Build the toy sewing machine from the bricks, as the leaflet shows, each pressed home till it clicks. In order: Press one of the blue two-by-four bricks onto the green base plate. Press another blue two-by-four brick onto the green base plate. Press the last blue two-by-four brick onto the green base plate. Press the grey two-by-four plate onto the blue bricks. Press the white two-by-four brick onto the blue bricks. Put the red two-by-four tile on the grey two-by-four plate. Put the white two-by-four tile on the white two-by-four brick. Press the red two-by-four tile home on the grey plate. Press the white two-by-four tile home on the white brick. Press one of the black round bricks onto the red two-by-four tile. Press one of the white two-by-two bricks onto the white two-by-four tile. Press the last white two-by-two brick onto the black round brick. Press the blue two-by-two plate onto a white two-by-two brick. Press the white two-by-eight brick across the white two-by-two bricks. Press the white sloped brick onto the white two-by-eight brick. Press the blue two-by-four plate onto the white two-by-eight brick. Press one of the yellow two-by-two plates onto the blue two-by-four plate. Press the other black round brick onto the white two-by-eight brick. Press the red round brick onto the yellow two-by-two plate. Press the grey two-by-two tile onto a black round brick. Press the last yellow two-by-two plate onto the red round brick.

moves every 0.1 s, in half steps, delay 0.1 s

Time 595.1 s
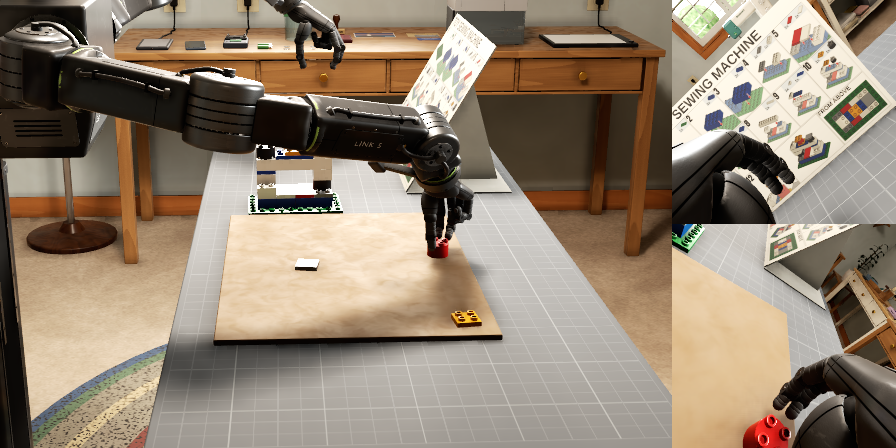C518 R542632622500600500540501591038t513514604i520563605m505565605r492534555l482533550e468573572 L495589752500600500400500494044t513489604i520433605m505433605r491466555l482468550e407558789

Rt500504500i500496500m500496500
R498500500t500504500i500496500m500496500
Rt500503500m500496500
Rt500504500i500496500m500496500
Rt500499500i500501500m500496500
Rt500503500i500499500m500499500
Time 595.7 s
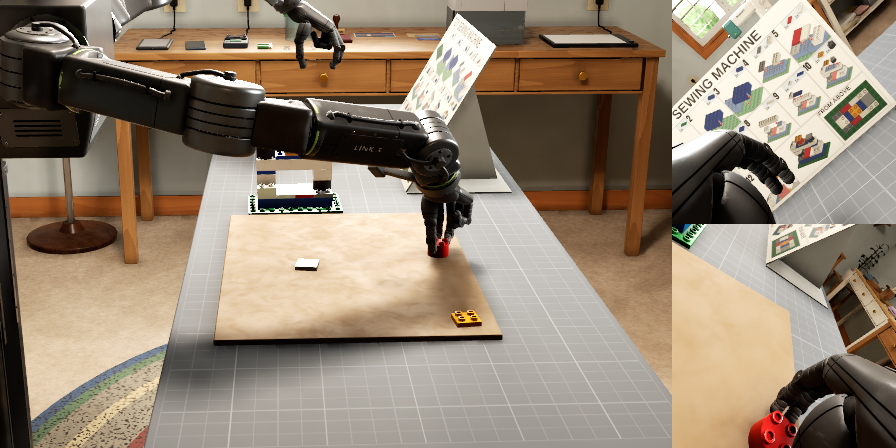C518 R542633622500600500540501591028t513518604i520558605m505559605r492534555l482533550e468573572 L495589752500600500400500494044t513489604i520433605m505433605r491466555l482468550e407558789

Rt501514497i499495499m500495498r500500499l500500499
Rt502524493i499489497m500491496r500500497l501500498
Rt501519495i499492498m500492497
Rt501518495i499490498m500491497l501500498
Rt501518495m500490497r500500498l500500498
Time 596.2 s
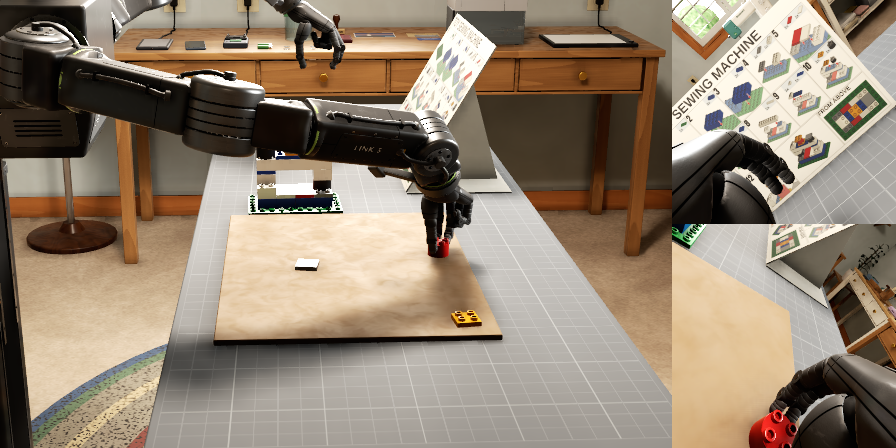C518 R542633622500600499540501591025t513520604i520557605m505558605r492534552l483533548e468573572 L495589752500600500400500494044t513489604i520433605m505433605r491466555l482468550e407558789

R493490505t501519495r500500498
R484478513500496500500t501520494i498490497r500500498l500500498
R471466529500494500500r500500498
R455456546500490500500t502521493m499489496r500500498l500501498
R437444570502486500500t502522493i499490497r500501498
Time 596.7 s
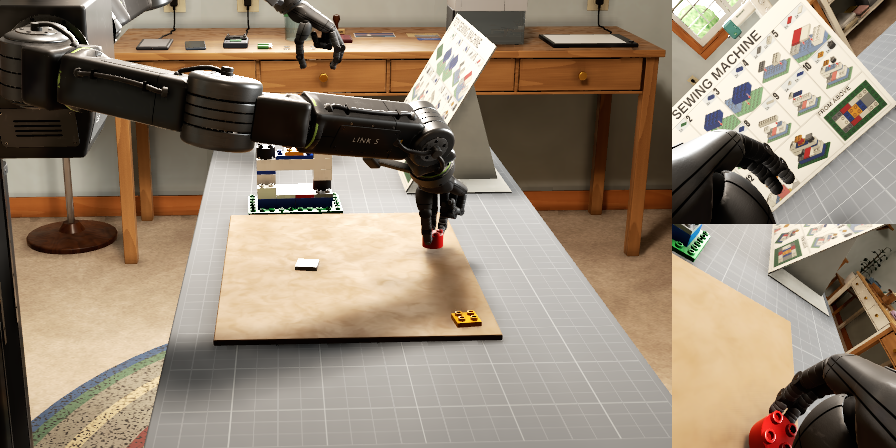C518 R539629625500600499538501592025t513520604i520557605m506558605r492533550l482533545e467572571 L495589752500600500400500494044t513489604i520433605m505433605r491466555l482468550e407558789

R421432586502480500500t503524492i499488497m499488496l500501498e498456490
R412428600500478500500t503525491i498487496m500487495e498452498
R406430603500476500500r500501499l500501499e506452511
R404432606500476502500t502525491e510456521
R402434606502476502500
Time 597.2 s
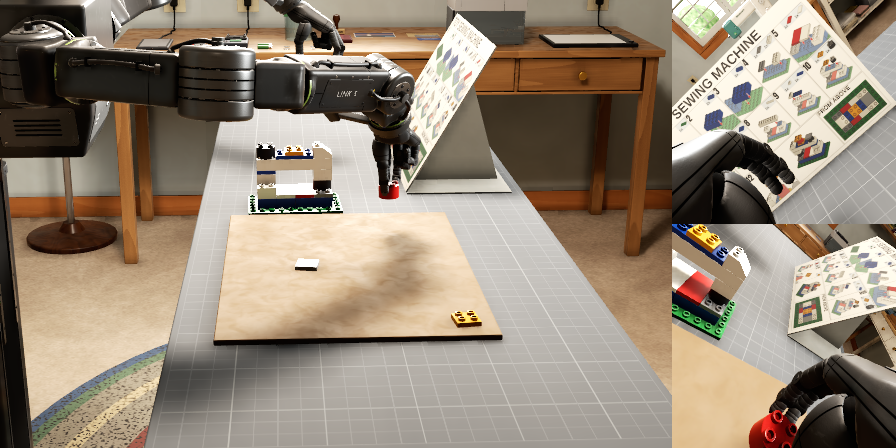C518 R520614647501600499523500597024t513521604i520557605m505558605r492535548l482535543e467560569 L495589752500600500400500494044t513489604i520433605m505433605r491466555l482468550e407557789

R403436608500476502500
R401440608500476502500r499501499
R401446610500476502500e522462557
R401458610502476502500e521464561
R404480606502478502500
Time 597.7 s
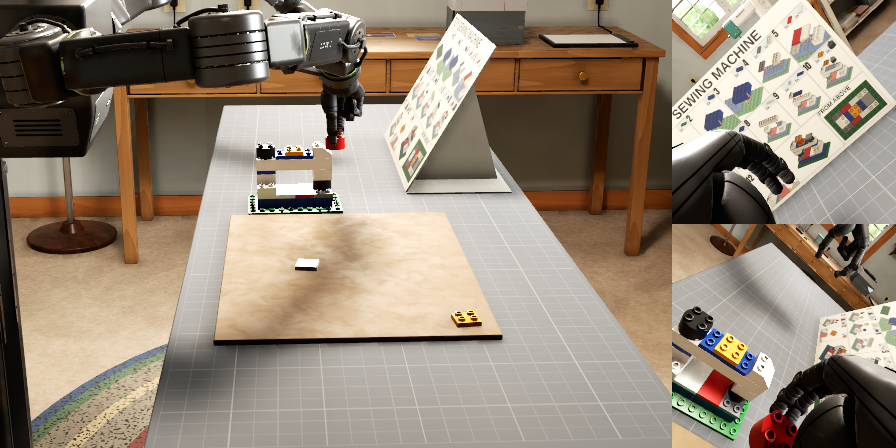C518 R499602671500600499505501600024t513521604i520557605m505558605r491536547l482535543e470552580 L495589752500600500400500494044t513489604i520433605m505433605r491466555l482468550e407557789

R413502594502480502500
R435522568502484500500
R458530542502490500500
R481524518
hold
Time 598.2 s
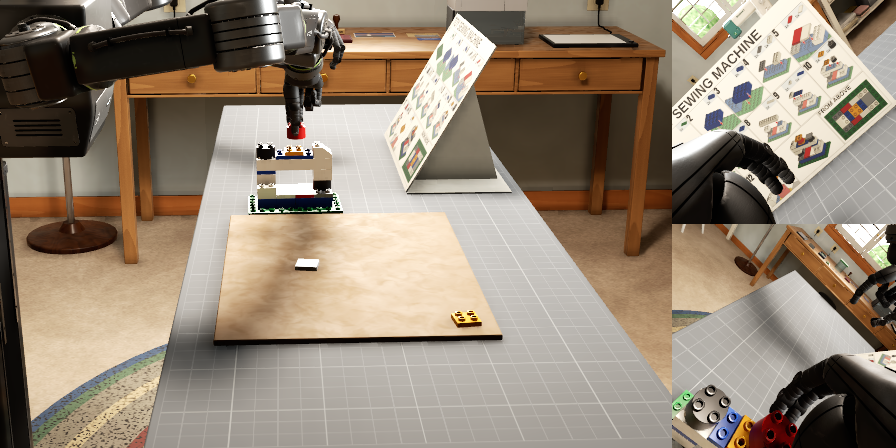C518 R486605685500600500495500600024t513521604i520557605m505558605r491536547l482535543e474551590 L495590752500600500400500494044t513489604i520433605m505433605r491466555l482468550e407557789

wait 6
R497498496
hold
hold
hold
R498492498500498500500
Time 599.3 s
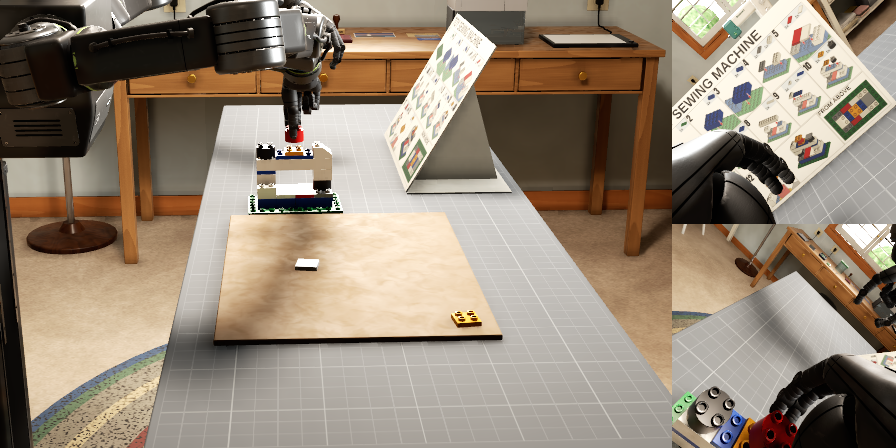C518 R486606685500600500495500600024t513521604i520557605m505558605r491536547l482535543e474552590 L495589752500600500400500494044t513489604i520433605m505433605r491466555l482468550e407557789

R498486498500494500500
R496494501500490500500
R496506501500490500500
R498510498500492500500
R498506498
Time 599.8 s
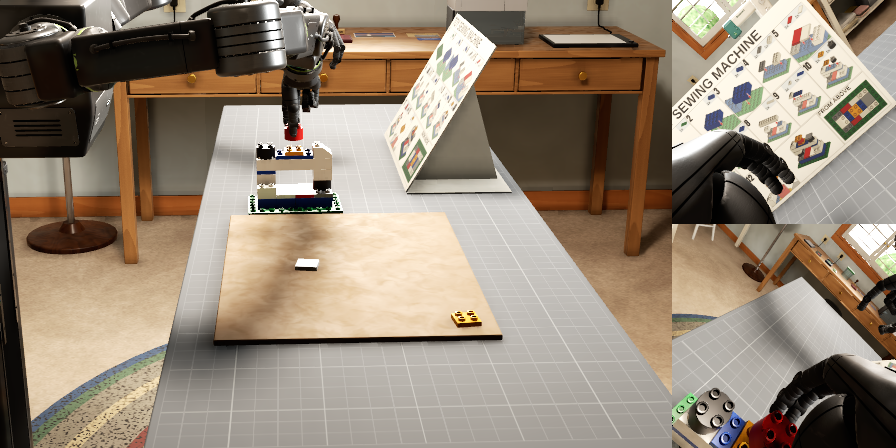C518 R485605685500600500489500599024t513521604i520557605m505558605r491536547l482535543e474553590 L495590752500600500400500494044t513489604i520433605m505433605r491466555l482468550e407557789

hold
hold
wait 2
R497510496
R497518496
R497520496
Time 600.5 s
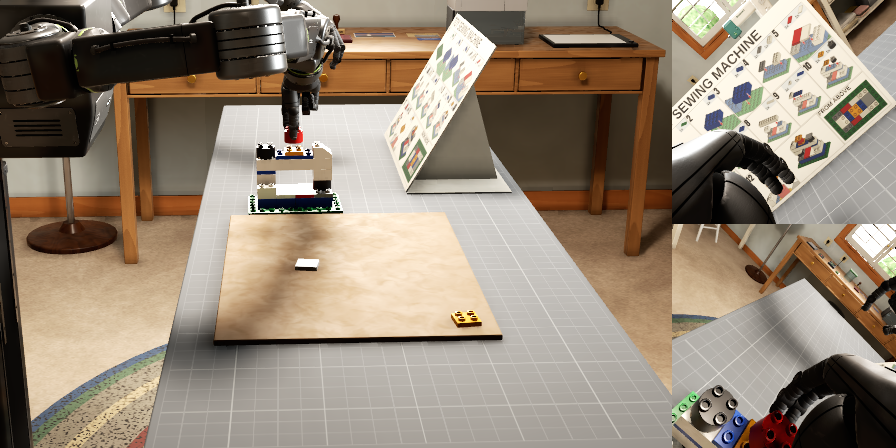C518 R485607685500600500488500599024t513521604i520557605m505558605r491536547l482535543e474554591 L495589752500600500400500494044t513489604i520433605m505433605r491466555l482468550e407557789

hold
hold
R495500497t501525491i499487496
hold
R499500496
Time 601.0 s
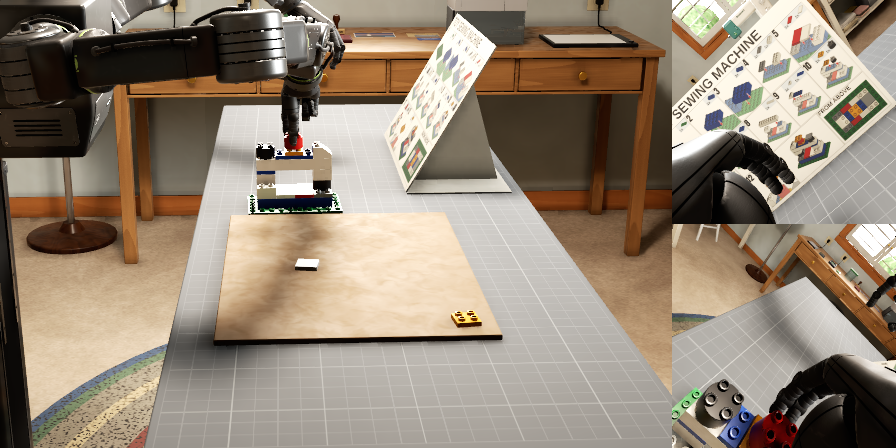C518 R485609685500600500488500599024t513521604i521557605m505558605r491536547l482535543e474555590 L495589752500600500400500494044t513489604i520433605m505433605r491466555l482468550e407557789

R502500498
R504502499
R500502502e501496508
R496502503
R494500501
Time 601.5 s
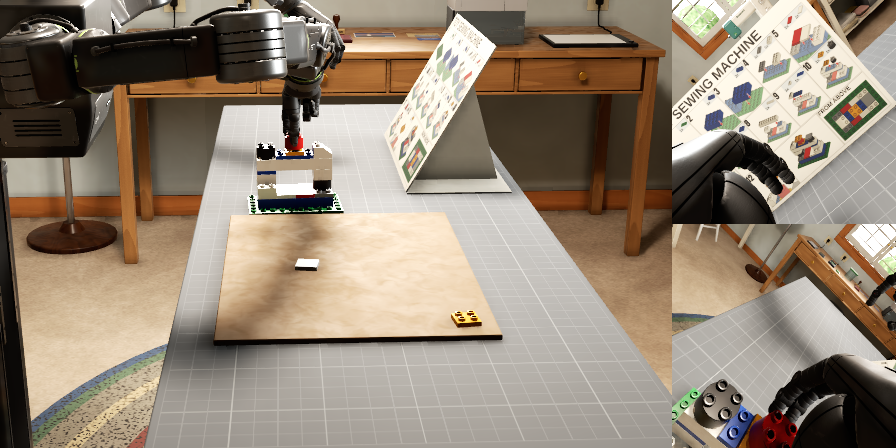C518 R485609685500600500488500599024t513521604i521557605m505558605r491536547l482535543e475554591 L495589752500600500400500494044t513489604i520433605m505433605r491466555l482468550e407557789

R493500497
R495504497
R499506496
R499512496
R499516496
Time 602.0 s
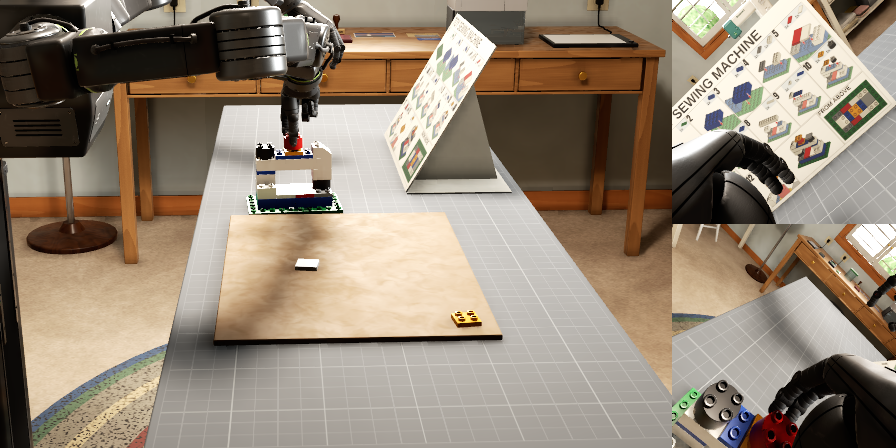C518 R485609685500600500488500599024t513521604i521557605m505558605r491536547l482535543e475554591 L495589752500600500400500494044t513489604i520433605m505433605r491466555l482468550e407557789

R499518496
R500518498
hold
R499516496
hold
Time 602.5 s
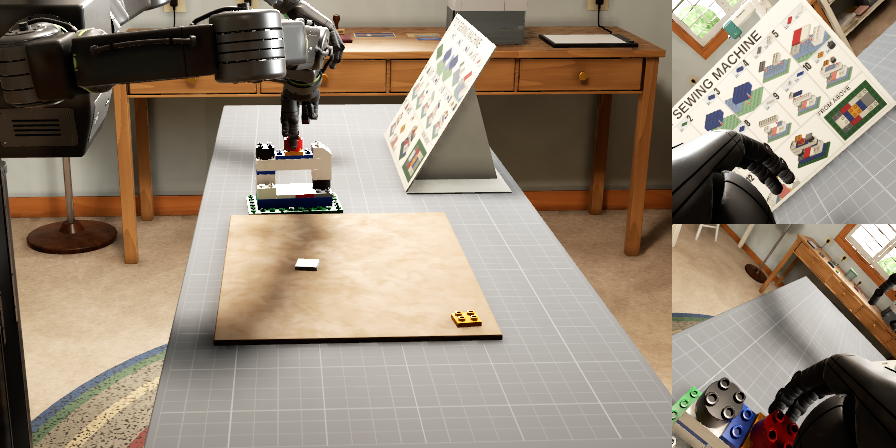C518 R485610686500600501488499599024t513520604i521556605m505558604r491536547l482535543e475555591 L495589752500600500400500494044t513489604i520433605m505433605r491466555l482468550e407557789

R499516496
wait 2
R499508496t501513497i499494499m500494499
R499502496t500499500i500499500m500499500
R499498496i500501500m500501500
R499496496t500498500i500501500m500501500
Rt500499500i500502500m500502500
R498492498t500498500i500503500m500502500
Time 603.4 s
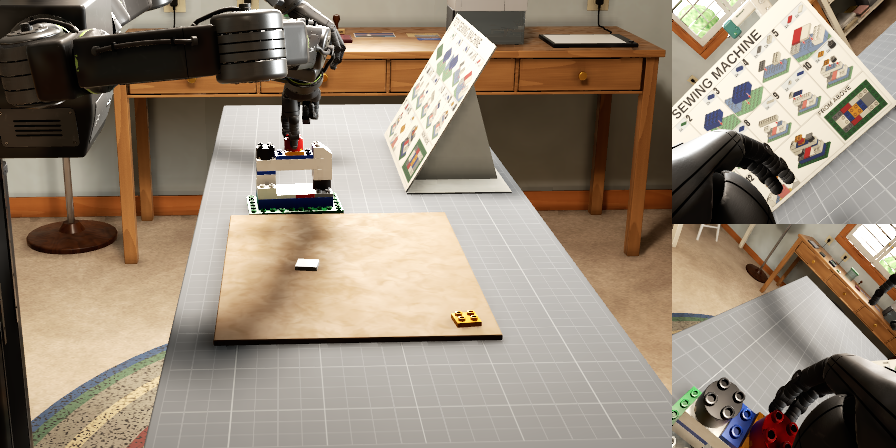C518 R485610685500600500488500599029t513518604i521559605m505560605r491536547l482535543e475555591 L495590752500600500400500494044t513489604i520433605m505433605r491466555l482468550e407557789

R498484498t500493500i499509500m500509500r500500502l500499502
R498472498i499508500m500508500r500499503
R498460498t500495500m500505500r500499506l501498505
R498456498r500499505l500499502
R498466498l501498503
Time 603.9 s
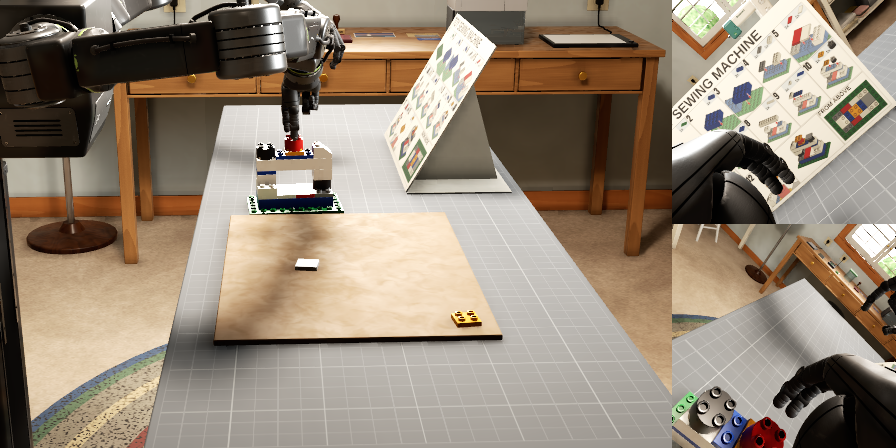C518 R485604685500600500488500599043t513511604i520567605m506568605r491534552l482533547e474553590 L495589752500600500400500494044t513489604i520433605m505433605r491466555l482468550e407557789

Rl501499502
Rr500500502
hold
Rl500500501
hold
Rt500498501i499503501m499496499
Rt500491501i497510501m499483491
Rt500484500i495517500m499472475
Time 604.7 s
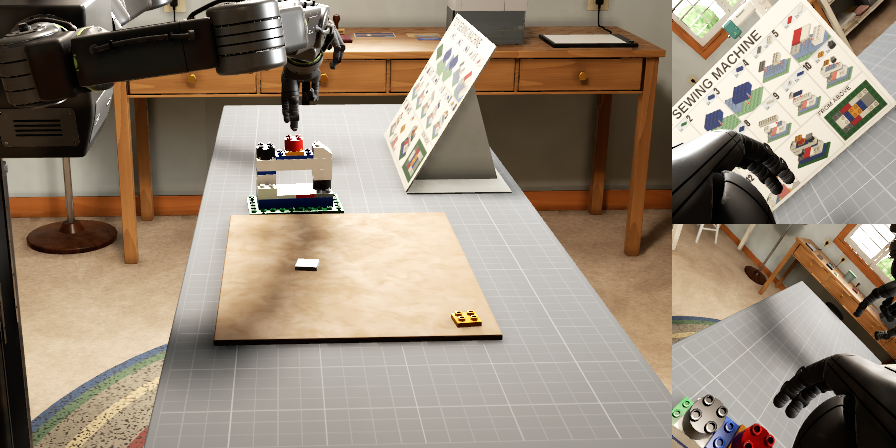C518 R485602685500600500488500599045t513510605i520569606m505566604r491534555l482532549e474552590 L495589752500600500400500494044t513489604i520433605m505433605r491466555l482468550e407557789

Rt500482499i495518498m500475466
Rt500486498i495512497m501485467
Rm501495483
hold
Rm500500497
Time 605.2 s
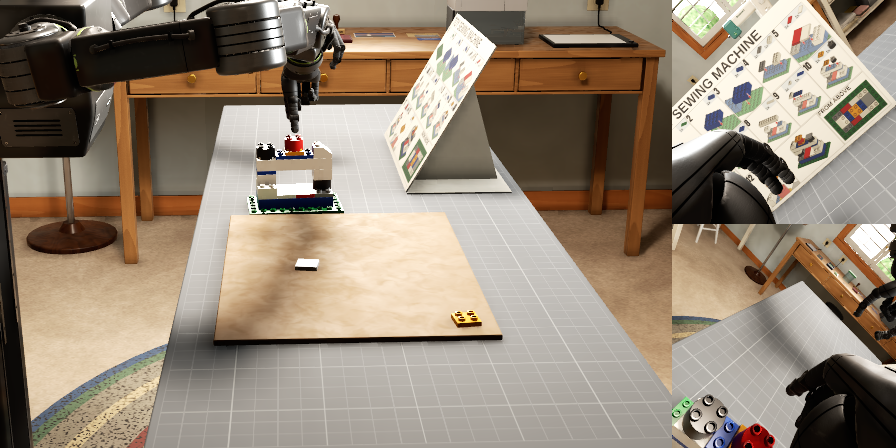C518 R485602685500600500488500599058t512490603i513586605m505536565r491534555l482532549e474552590 L495589752500600500400500494044t513489604i520433605m505433605r491466555l482468550e407557789

hold
hold
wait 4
R499498494t500502501i500499500
R499492482t500509500i500495499e496494489
R501486461500502500500t500513496i500489491e488488466
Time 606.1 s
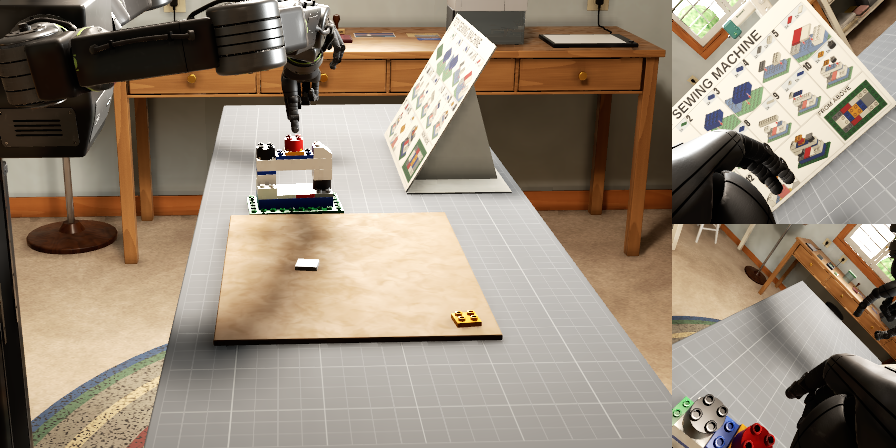C518 R485601685500600500488500599056t512491604i513583606m505537563r491534555l482532550e474552589 L495589752500600500400500494044t513489604i520433605m505433605r491466555l482468550e407557789

R504486428502506500500t500512494
R509494397502510500500i500491486
R511514374502512500500i500498494
R511534362500512500500i500497495e447530389
R512550358500512502500t499495491e436536389
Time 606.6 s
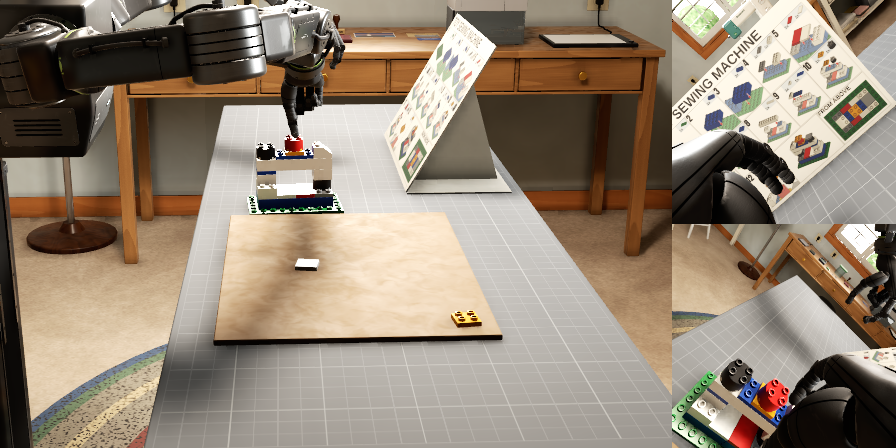C518 R488602664500600502495498600033t513508605i513570593m505537563r491534555l482532550e466554570 L495589752500600500400500494044t513489604i520433605m505433605r491466555l482468550e407557789

R512556356500512502500t499499488i500498499e427540393
R512560356500512502500e423540404
R510562358500512500500t500504494
R511566360500512500500t500502500i500498500
R511566362500512500500t501507500i501493499m500500498r500500499l500501499
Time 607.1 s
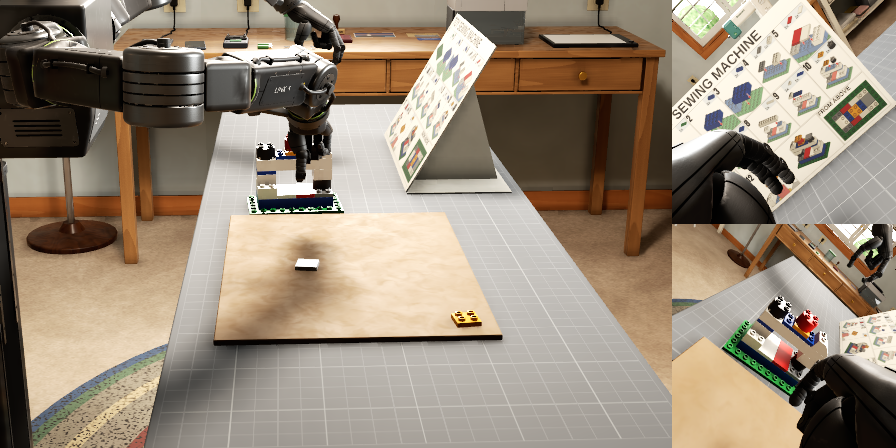C518 R491615633500600503504497600031t513509592i513568592m505537563r491534555l482532550e449562549 L495589752500600500400500494044t513489604i520433605m505433605r491466555l482468550e407557789

R510566370500510500500t500501499i500501500m500500499r500499501l500501501
R509562385500510500500i500502500m500500501
R508554413500508500500t500498498m500500501
R504544440
R501526469
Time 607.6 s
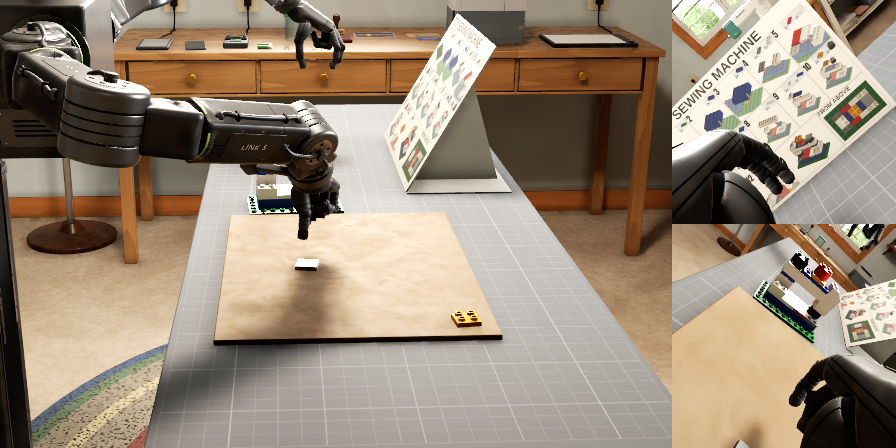C518 R493628610500600504511496599030t513510591i513568591m505537563r491533556l482533550e437568541 L495589752500600500400500494044t513489604i520433605m505433605r491466555l482468550e407557789

R500512486
hold
hold
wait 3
R498498502
hold
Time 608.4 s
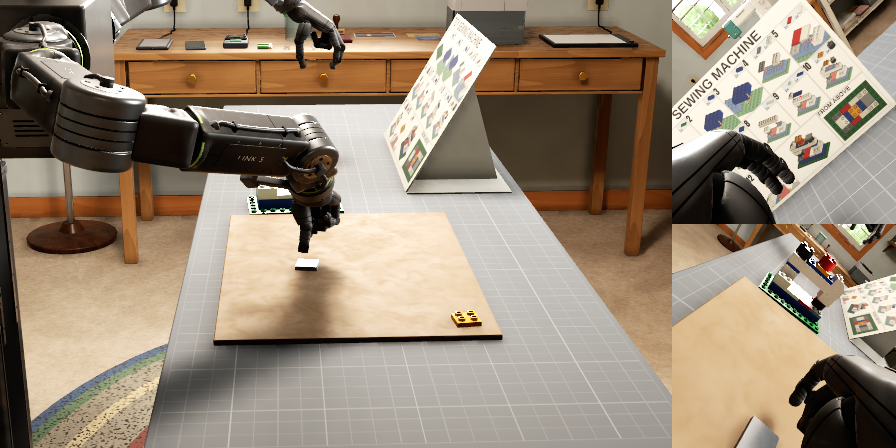C518 R493630609500600503511497599030t513510591i513568591m505537562r491533556l482533550e436569540 L495589752500600500400500494044t513489604i520433605m505433605r491466555l482468550e407557789

R498498502
hold
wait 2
R498526500500502498500t500504499i500495500e507498503
R496550499
R498556498t500504500i500495500
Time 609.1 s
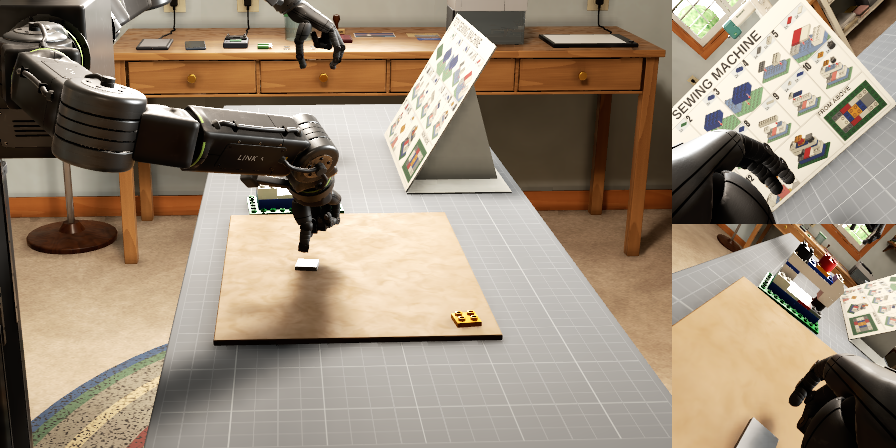C518 R493632609500600503512497599027t513511591i513566591m505537562r491533556l482533550e437569541 L495589752500600500400500494044t513489604i520433605m505433605r491466555l482468550e407557789

R498540498t501504500i501495500
R498520500i501495500
R498508500t500503500i500495500
Rt500502500i500495500
Rt500503500i500495500
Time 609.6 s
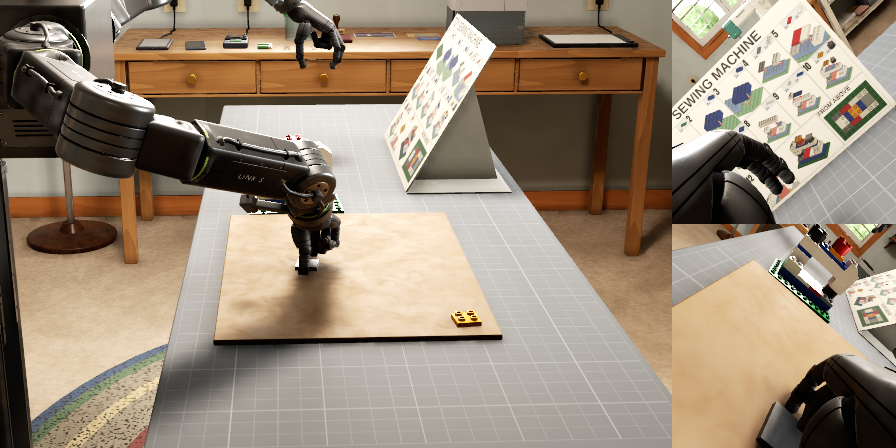C518 R493639609501600503512497599019t514516590i514559591m505537562r491533556l482533550e438570541 L495589752500600500400500494044t513489604i520433605m505433605r491466555l482468550e407557789

Rt500499500i500499499
Rt500502500i500497499m500500498r500501498l500500498
Rt500503499i501496498m500500497r500500497l501500498
hold
Rt500504500i501494499m500500497r500500498l501500498
Rm500500497r500500498
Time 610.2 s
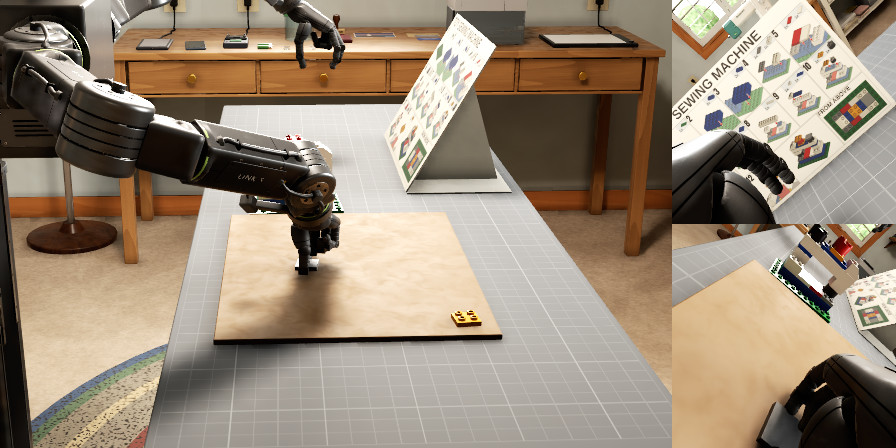C518 R493639609501600503512497599017t514518590i514558591m505537560r492533554l482533549e438570541 L495589752500600500400500494044t513489604i520433605m505433605r491466555l482468550e407557789

Rr500500498l500500498
Ri501494498m500500497r500500498l500500498
hold
R498502500t500503499m500500498r500500498l500500498
R496496503m500500498r500500498
R495490507
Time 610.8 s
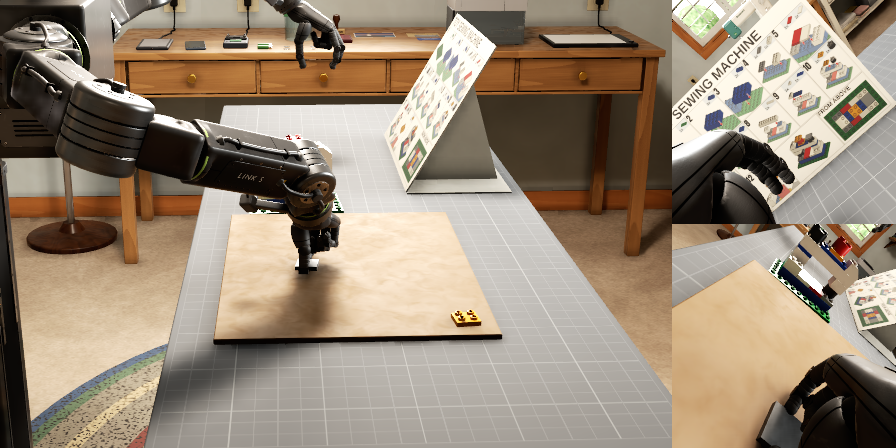C518 R493639609501600503512497599016t514518591i514558592m505537555r492533550l482533545e438570541 L495589752500600500400500494044t513489604i520433605m505433605r491466555l482468550e407557789

R493480517m500501498r500501498l500501498
R491470530500498502500
R486456551500496502500
R482446572500494502500
R475434593500492502500
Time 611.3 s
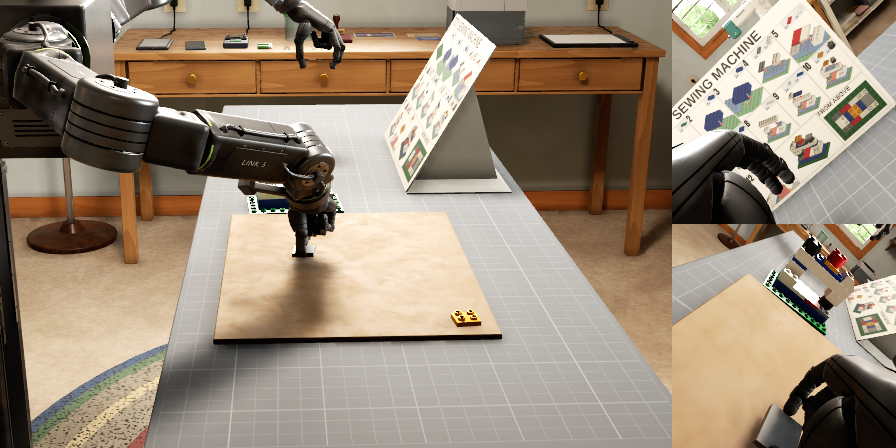C518 R491632617500600503510497599017t514518591i515558592m505538553r492534548l482534543e440569543 L495589752500600500400500494044t513489604i520433605m505433605r491466555l482468550e407557789

R470428609501492504500r500501499l500501500e555472535
R468424619501492504500e563464546
R466426621503490504500e569460557
R466428623503490504500
R466428623501490504500
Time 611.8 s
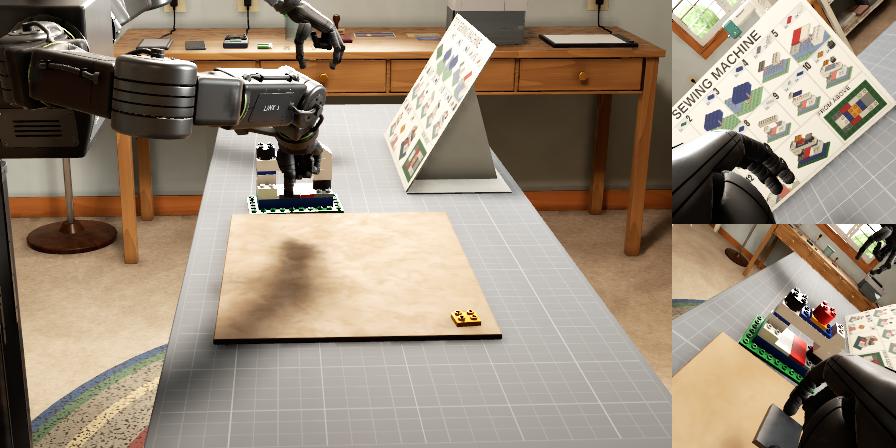C518 R485616642497600503503497600017t514518591i515558592m505538553r492535547l481535543e453561553 L495590752500600500400500494044t513489604i520433605m505433605r491466555l482468550e407558789

R466430623501490506500
R466434623501490504500
R467440625503492504500e562460603
R465450628503492504500e557462610
R466474623503492504500e549472611
